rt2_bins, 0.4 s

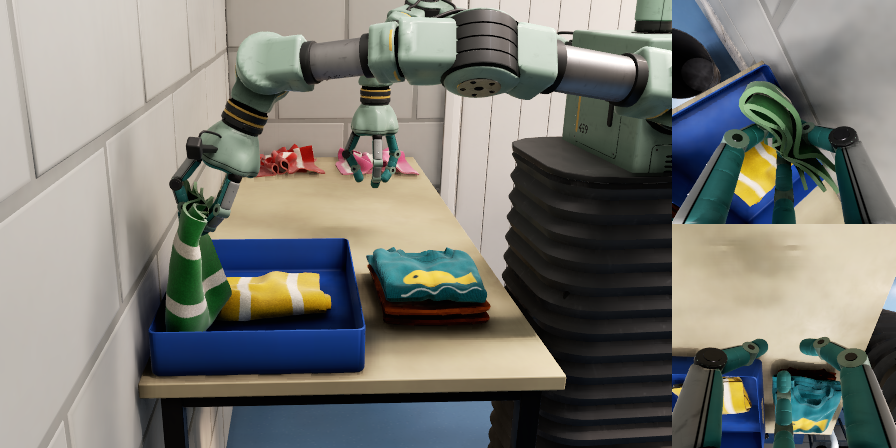R 457 -215 160, 0 1 -100, -86 50 0, 42, tips 0 -29 146, 25 14 147, -25 14 146. L 766 180 201, 42 0 -91, 91 -1 42, 11, tips 0 18 146, 10 -5 147, -11 -6 148. Base. Camera 663 1125 506, -9 -94 -31, -100 10 1

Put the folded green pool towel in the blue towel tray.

0 127 127 129 128 128 119 180 128 128 128 128 128 128 128 128 128 118 128 120 128 121 128 255 128 128 128 128 128 128 128 128 128 128 128 128
